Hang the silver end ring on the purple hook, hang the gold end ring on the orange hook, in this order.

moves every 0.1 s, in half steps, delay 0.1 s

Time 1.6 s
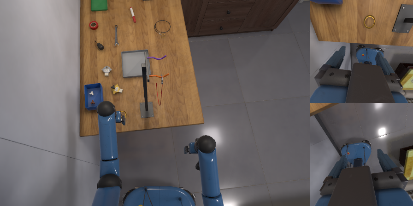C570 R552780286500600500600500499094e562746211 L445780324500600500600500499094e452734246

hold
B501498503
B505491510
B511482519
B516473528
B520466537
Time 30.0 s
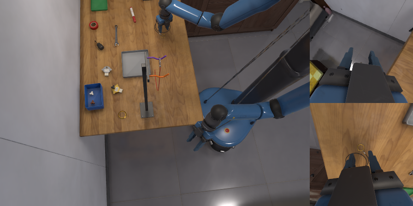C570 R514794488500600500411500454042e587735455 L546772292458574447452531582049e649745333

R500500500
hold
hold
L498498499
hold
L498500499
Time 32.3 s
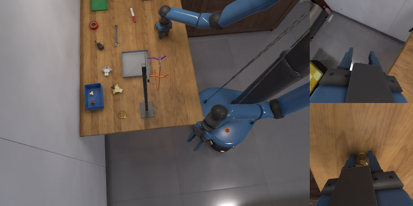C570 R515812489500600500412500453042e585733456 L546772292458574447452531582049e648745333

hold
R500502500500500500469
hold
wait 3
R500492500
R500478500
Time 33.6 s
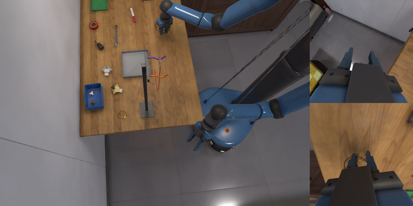C570 R514798488496600500410496458030e589736454 L546772292458574447452531582049e648745333

R491402479496528523500
R493402476496530523500
R494402474498530524500
R496402470498528524500
R497404469496528523500
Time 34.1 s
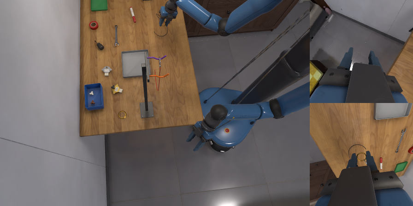C570 R513771482474596502405474483030e597740450 L546772292458574447452531582049e648745333

R499408465496530523500
R498412462498530524500
R495416459498528524500
R494420453496528523500
R494426449494528524500
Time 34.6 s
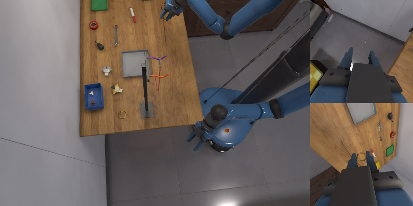C570 R512746472454588510412453509030e600742445 L546772292458574447452531582049e648745333

R494432444492528523500
R495438438492528523500
R495442431492528523500
R499446424489528524500
R502450419487526523500
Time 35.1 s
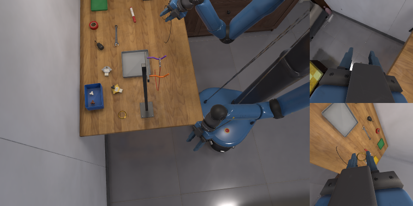C570 R511729457441578518429438533030e599742439 L546772292458574447452531582049e648745333

R506456412486526522500
R511460406483524523500
R518464402481522522500
R522468402481520522500
R527470403479518521500
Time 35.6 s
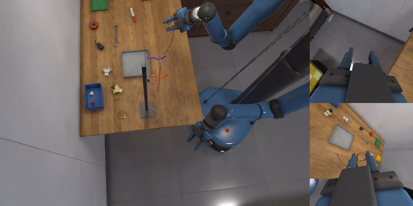C570 R513716430429566525457432559030e599742428 L546772292458574447452531582049e648745333

R531472403477516521500
R534472402475514520500
R534470402472512521500
R530470405470510520500
R525468409470508520500
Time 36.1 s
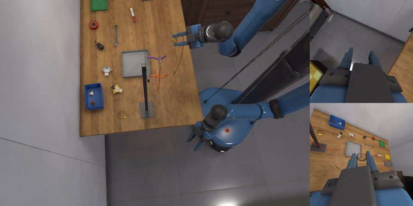C570 R522707402420556523481441579030e603741417 L546772292458574447452531582049e648745333

R518466409469506519500
R513464411467504518500
R506460414467502518500
R498456417467498518500
R491450417468496517500
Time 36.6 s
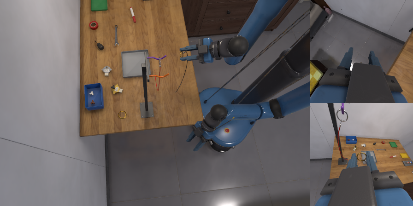C570 R527699380413547514495463593030e604738405 L546772292458574447452531582049e648745333

R485446421466496516500
R476440423466496516500
R471438424468494517500
R472444434472492514500
R476454448475494511500
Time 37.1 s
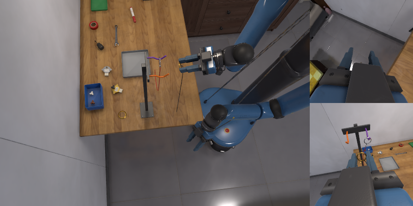C570 R522682355406533497495496600030e600730392 L546772292458574447452531582049e648745333

R484466466482496508500
R493480480490498506500
R496490491496498503500
hold
hold
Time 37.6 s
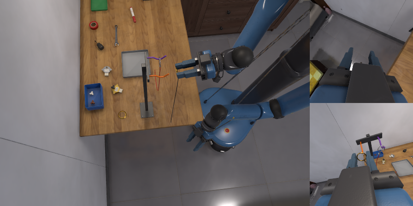C570 R518674346404526489492510599030e597727388 L546772292458574447452531582049e648745333

hold
hold
hold
hold
hold
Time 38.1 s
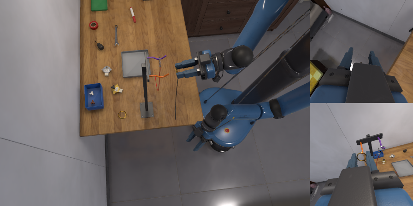C570 R517674346404526489492510599030e597726388 L546772292458574447452531582049e648745333

hold
hold
hold
hold
hold
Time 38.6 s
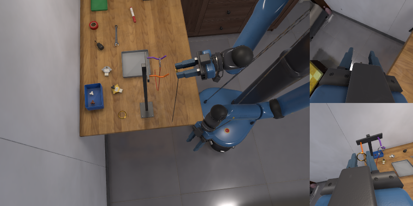C570 R518674346404526489492510599030e597727388 L546772292458574447452531582049e648745333

hold
hold
hold
hold
hold
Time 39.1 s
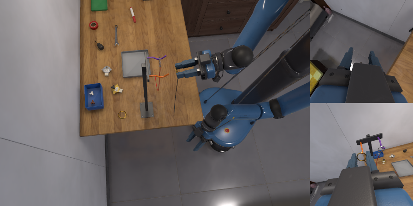C570 R518674346404526489492510599030e597726388 L546772292458574447452531582049e648745333

hold
R500500500
R494504499499500502500
R485508498499500506500
R473514499500500509500
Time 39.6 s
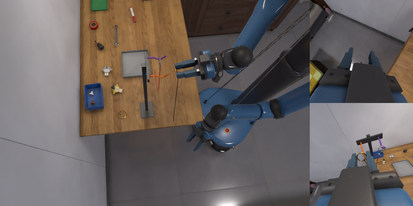C570 R517674346404526489492510599030e597727389 L546772292458574447452531582049e648745333

R465518497500500509500
R467522498500500509500
R473524499500500509500
R478526499498500508500
R482524499498500508500
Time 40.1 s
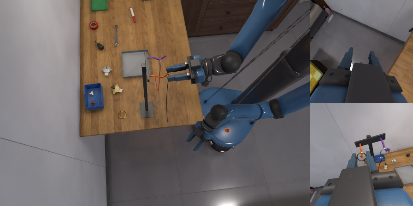C570 R509679345402518489491510599030e597730394 L546772292458574447452531582049e648745333

R486520501499500506500
R488514500500500504500
R493508501
hold
hold
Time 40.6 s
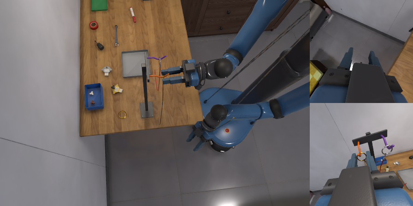C570 R505685345401512489491511599030e598732397 L546772292458574447452531582049e648745333

hold
hold
hold
hold
R500500500500500500520
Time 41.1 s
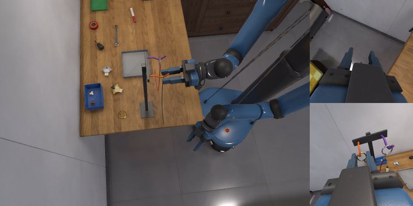C570 R505685345401512489491511599030e598732397 L546772292458574447452531582049e648745333

hold
hold
hold
hold
hold
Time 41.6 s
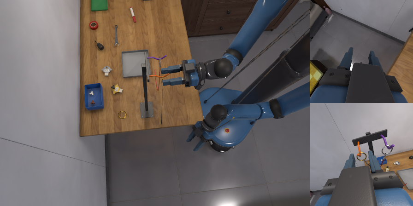C570 R505685345401512489491510599049e598732397 L546772292458574447452531582049e648745333

R503500502
R512498502
R524498502
R544498504
R565500506
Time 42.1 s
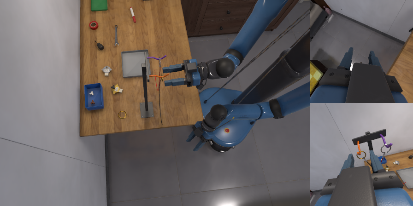C570 R507685345401512489490510599050e599733398 L546772292458574447452531582049e648745333

R584500510
R594498511
R588498510
R571500508
R550500505
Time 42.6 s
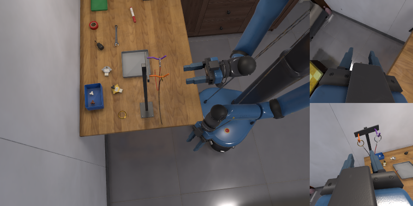C570 R529685348401512489490511599050e611738401 L546772292458574447452531582049e648745333

R529500502
R512500502
hold
R500500500
hold
